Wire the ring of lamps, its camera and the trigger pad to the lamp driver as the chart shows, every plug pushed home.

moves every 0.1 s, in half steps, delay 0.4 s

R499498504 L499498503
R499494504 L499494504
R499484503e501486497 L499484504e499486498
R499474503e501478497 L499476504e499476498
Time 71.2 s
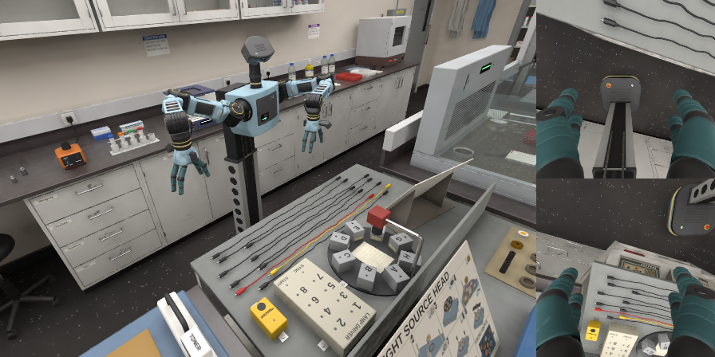C531 R425622457500600500554500584112t519434631i519566631m481566631r481434631e403571531 L549642562500600500446500416112t519566631i519434631m481434631r481566631e575585634

R499476504e501476497 L499478503e499476496
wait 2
R501498502 L501498502
hold
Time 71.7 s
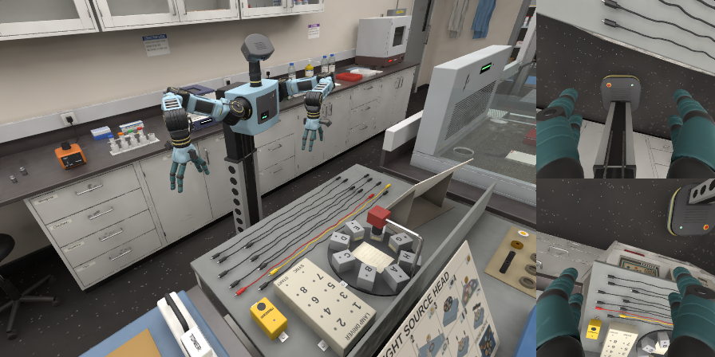C531 R425619457500600500554500584112t519434631i519566631m481566631r481434631e403568531 L549639562500600500446500416112t519566631i519434631m481434631r481566631e575582634

hold
L499498504
B502499498
B508493492
B517483482
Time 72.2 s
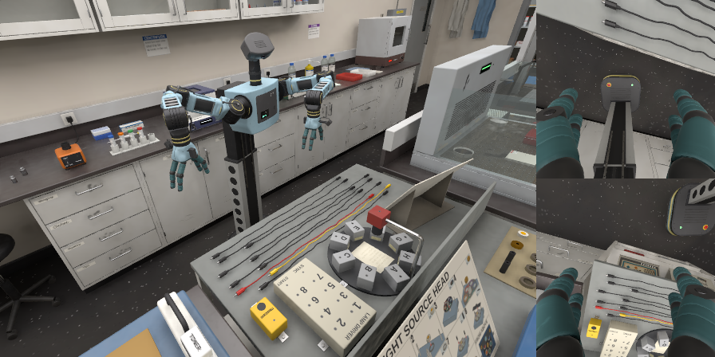C531 R425619457500600500554500584112t519434631i519566631m481566631r481434631e403567531 L549638562500600500446500416112t519566631i519434631m481434631r481566631e575582634

B526474471
B534467462
B539461456
B541457453
B542457453
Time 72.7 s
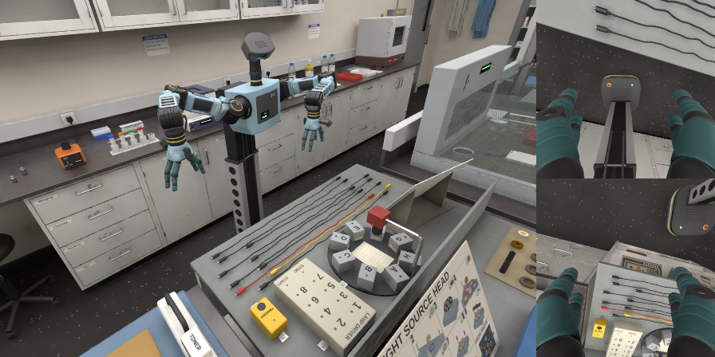C531 R420617454500600499557500582112t519434631i519566631m481566631r481434631e402567528 L548638554500600499443500418112t519566631i519434631m481434631r481566631e576582626

B540460455
B535465460
B528472468
B520480478
B510490489
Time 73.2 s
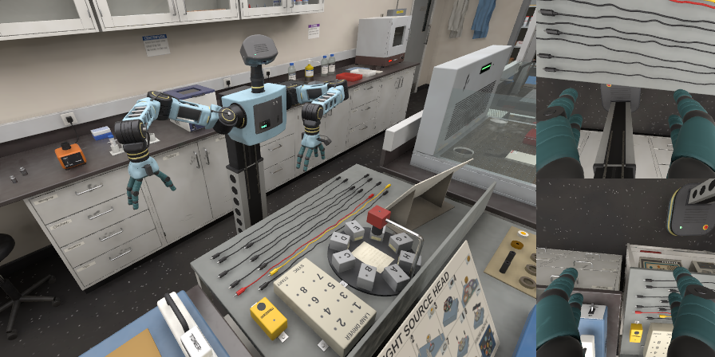C531 R396619432500600500570500571112t519434631i519566631m481566631r481434631e391567511 L539638509500600501430500429112t519566631i519434631m481434631r481566631e579582579

hold
hold
hold
hold
hold
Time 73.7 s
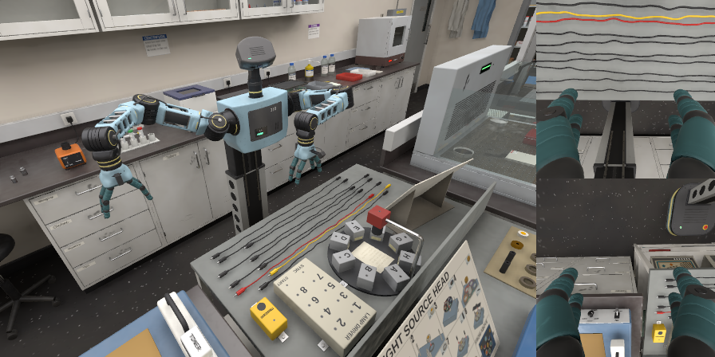C531 R382619424500600501576499565112t519434631i519566631m481566631r481434631e383567502 L531638487500600501424501435112t519566631i519434631m481434631r481566631e578581550

hold
hold
hold
hold
hold
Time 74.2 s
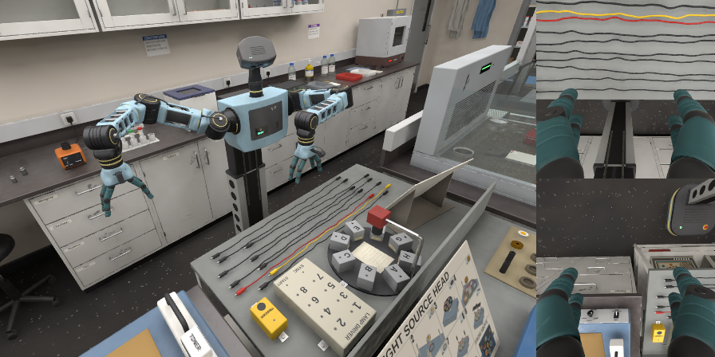C531 R382619424500600500576500565112t519434631i519566631m481566631r481434631e383567501 L531638488500600500424500435112t519566631i519434631m481434631r481566631e577582550

hold
hold
hold
hold
hold
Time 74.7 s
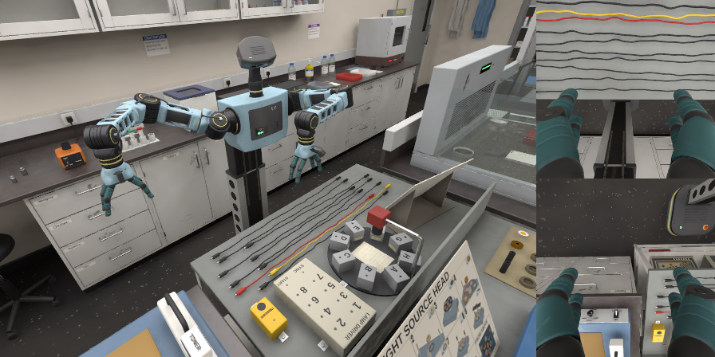C531 R382618425500600500576500565112t519434631i519566631m481566631r481434631e383567502 L531638488500600500424500435112t519566631i519434631m481434631r481566631e577581550

hold
hold
hold
hold
hold
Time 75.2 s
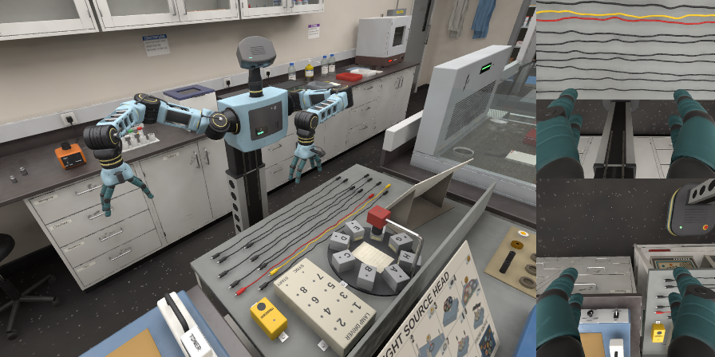C531 R382618425500600500576500565112t519434631i519566631m481566631r481434631e383567502 L531638488500600500424500435112t519566631i519434631m481434631r481566631e577581550

hold
L499498504499500503500
L489500506499498509500
L471502508500494519500e503504501
L450500508501488535500e509504508
L429494509500480551500e515506512
L410482509502472567500e521510518
L399462507507460582500e527514525
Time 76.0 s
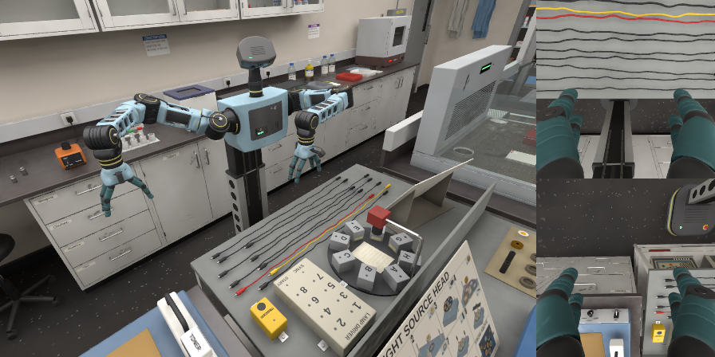C531 R382619425500600500576500565112t519434631i519566631m481566631r481434631e383567502 L530638488497600500424497435112t519566631i519434631m481434631r481566631e578582550

L394438498511450595500e530520528
L403410482517436606500e535520535
L426384464524422614500e536522538
L465368440534408619500e538528542
L514368417545396622500e540528550
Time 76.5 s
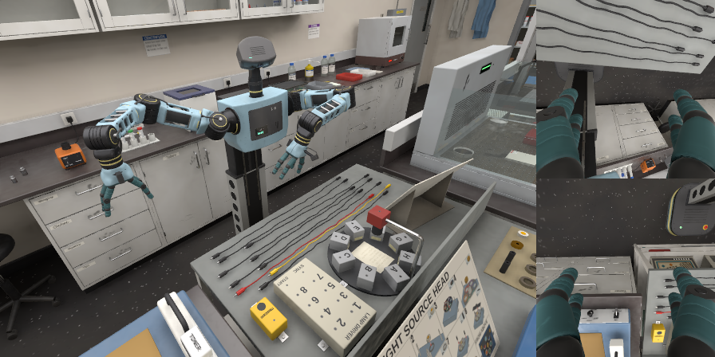C531 R382619425500600500576500565112t519434631i519566631m481566631r481434631e383567502 L510634489452588496448468421112t519566631i519434631m481434631r481566631e581583553

L572386402556386622500e539534552
L633424394568378620500e535532554
L684476402578372617500e534534558
L726532426586368610500e531530561
L749578468589366601500e528530564
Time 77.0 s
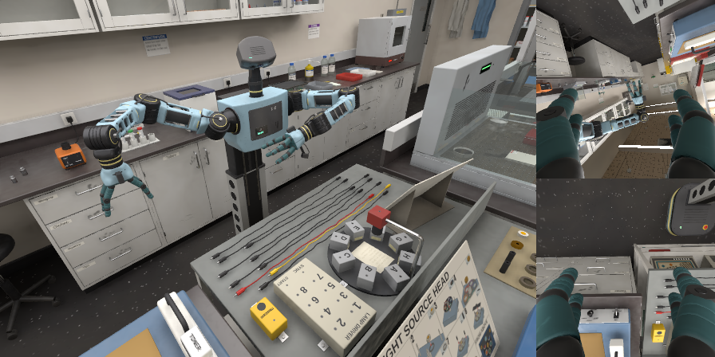C531 R382619425500600500576500565112t519434631i519566631m481566631r481434631e383567502 L500606476414527458539483409112t519566631i519434631m481434631r481566631e589587562

L756614519594368591500e526528569
L746630573595372582500e524524570
L723632621595380574500e521518573
L692624661592388566500e514518573
L654608686589400558500e511512570
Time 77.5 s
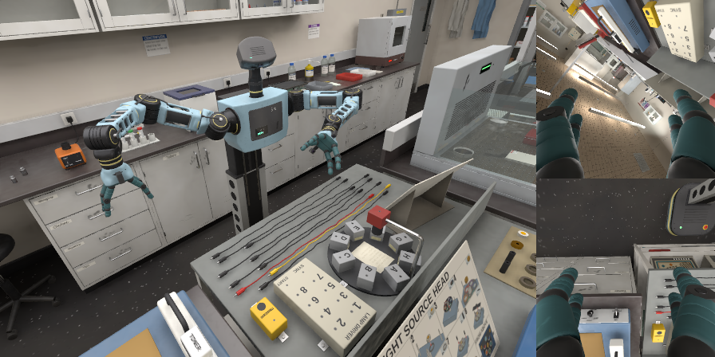C531 R382619425500600500576500565112t519434631i519566631m481566631r481434631e383568502 L547608458475519405568573497112t519566631i519434631m481434631r481566631e596592576

L618588699584412554500e505510566
L586566697578424550500e502510563
L558546685570436546500e499510559
L537528665560448541500e497506547
L521516637549460534500e496508537
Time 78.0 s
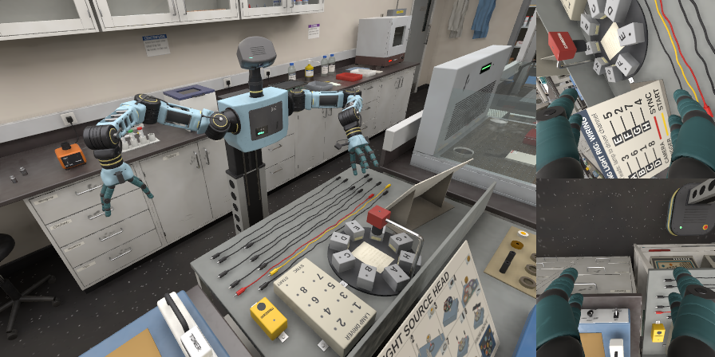C531 R382619425500600500576500565112t519434631i519566631m481566631r481434631e383568501 L592637490521579442487561578112t519566631i519434631m481434631r481566631e600597594

L512508604538472525500
L507502570527482516500
L503500539516490509500
hold
hold
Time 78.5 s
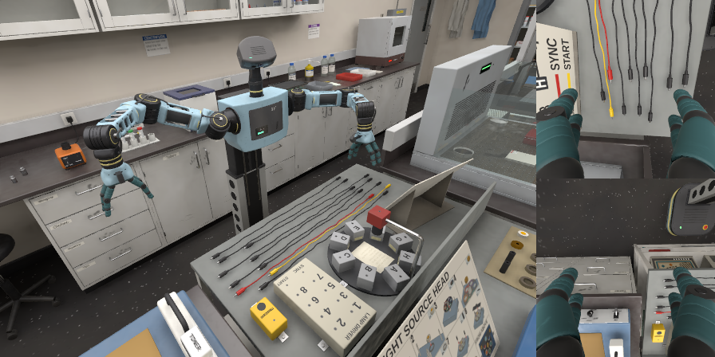C531 R382619425500600500576500565112t519434631i519566631m481566631r481434631e383568501 L602646528505599490440511579112t519566631i519434631m481434631r481566631e600599608

hold
hold
hold
L499498504
L500498506
